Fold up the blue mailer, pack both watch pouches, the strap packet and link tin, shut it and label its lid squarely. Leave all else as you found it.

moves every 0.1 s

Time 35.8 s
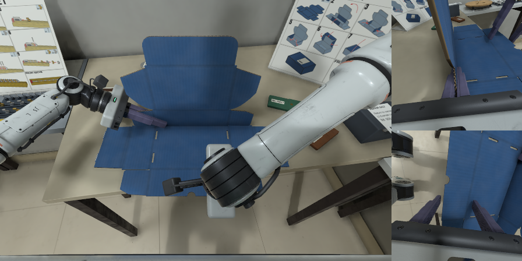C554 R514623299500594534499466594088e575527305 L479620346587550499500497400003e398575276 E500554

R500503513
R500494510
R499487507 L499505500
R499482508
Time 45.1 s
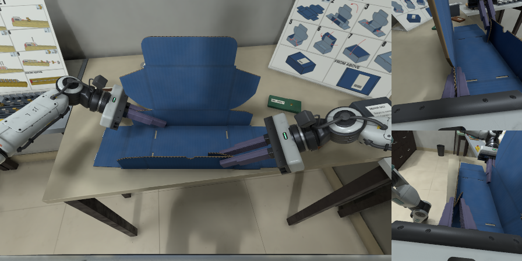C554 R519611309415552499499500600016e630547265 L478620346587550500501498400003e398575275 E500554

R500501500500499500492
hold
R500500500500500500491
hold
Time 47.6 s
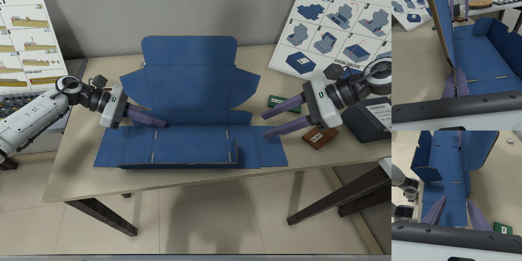C554 R552611339433573510516501599060e630538267 L478620346587550500501498400003e398575275 E500554

R503503546500510498500
R503503547501510498500
R502503547501510499500
R493503536501508501500
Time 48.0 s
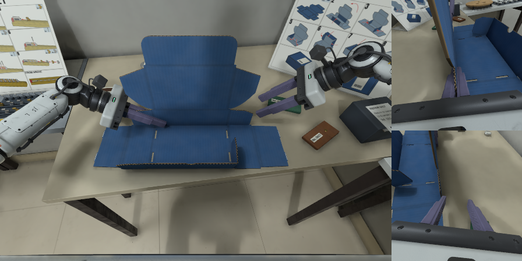C554 R553612359436574520530501595060e623540277 L478620346587550500501498400003e398575275 E500554

R477502519502504503500
R471501501502500505500
R475500486502496505500
R485500484502495504500
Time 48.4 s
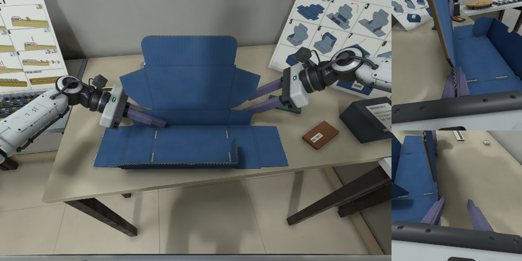C554 R542612358431569520528500596060e620543280 L478620346587550500501498400003e398575275 E500554

R494500492
hold
hold
R496500486500495502500e503498497
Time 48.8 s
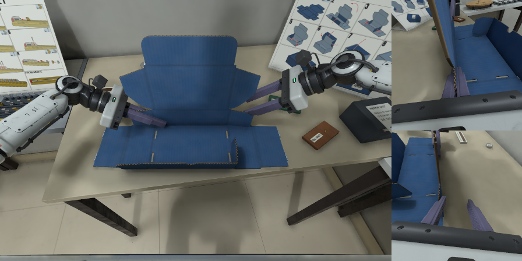C554 R541612356429568519526500597060e621544279 L478620346587550500501498400003e398575275 E500554

R491500473500489504500e505503493
R485499471501486507500e501510497
R480499475501485509486
R474498483501487509500
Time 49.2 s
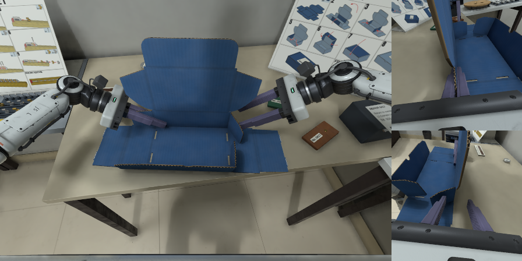C554 R534612344420560505506500600059e621547278 L479620345587550498499498400003e399575276 E500554

R470499490500489509460
R469499496499494507460
R472499501499498505460
R479498509500500502470
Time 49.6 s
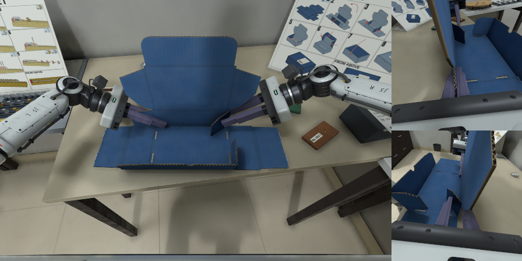C554 R521611343415552498498501600020e615553282 L479620346587549499500498400003e398575275 E500554

R485499511
R492500509
hold
hold
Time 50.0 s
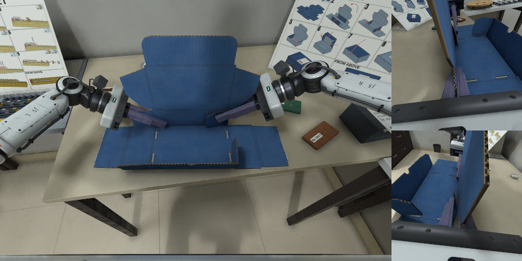C554 R518611346415552498498501600016e611553285 L479620346587550500501498400003e398575275 E500554

R501501501500501500484
hold
hold
hold
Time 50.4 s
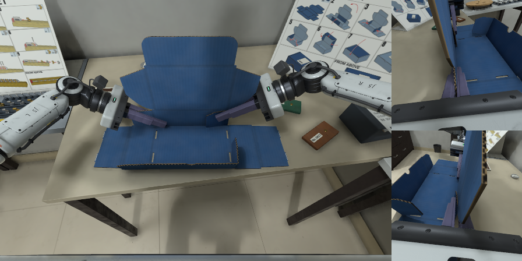C554 R518611346415552497497501600008e611553286 L479620346587550500501498400003e398575275 E500554

R500501502501501500540
R500501502501501500540
R500501502500501500540
R500501502500502500540
R500500501501501500533
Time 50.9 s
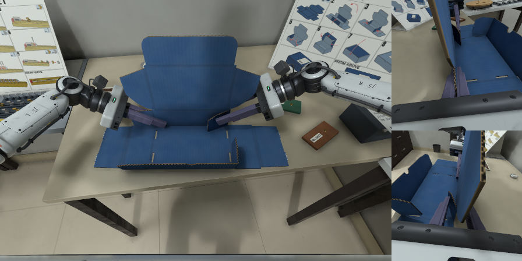C554 R519611346415552498498501600048e611553285 L479620346587550500501498400003e398575275 E500554

hold
R502501499500500500511
R512502495
R524502491500500499500
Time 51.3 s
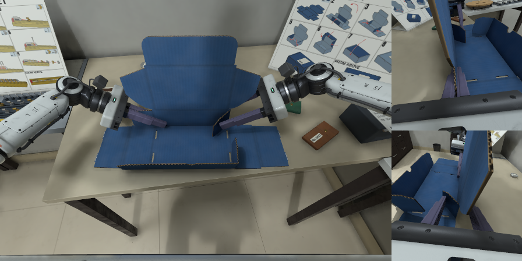C554 R522612345415552498498500600059e613553284 L479620346587550500501498400003e398575275 E500554

R535501492500501496500
R538500494499502494494
R528497493498508495500e521483482
R515493490498514496491e525482474
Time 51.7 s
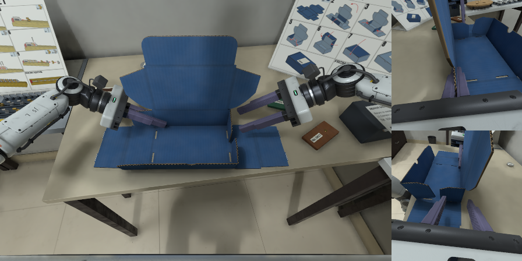C554 R536611341419559505508502600059e622548276 L479620346587550500501498400003e398575275 E500554

R507490488498517497500e524482472
R505490487497518497488e520481474
R504490488497519497500e517482475
R504490488498518498500
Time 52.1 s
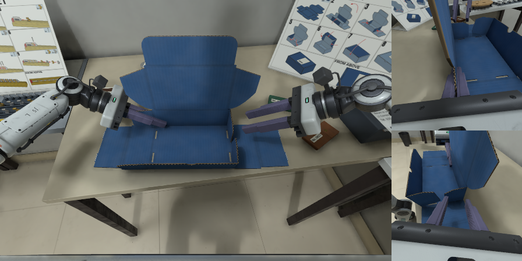C554 R538606336426563525535504593047e632540264 L479620346587550500501498400003e398575275 E500554

R504491488498517498500
R503491489497517498497
R500493490497517498500
R498496492497515498500
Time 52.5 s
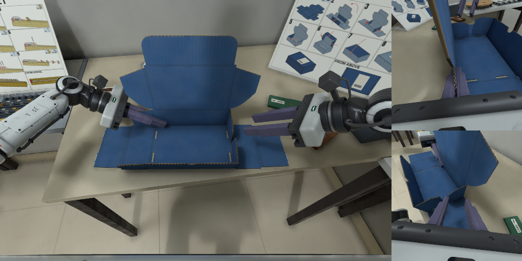C554 R539602330437566541558505581044e635533257 L479620346587550500501498400003e398575275 E500554

R496497494498515498500e501505497 Le501502499
R495498495498517498500e499514501 Le501502499
R494499497497519498500
R492498498498519497497
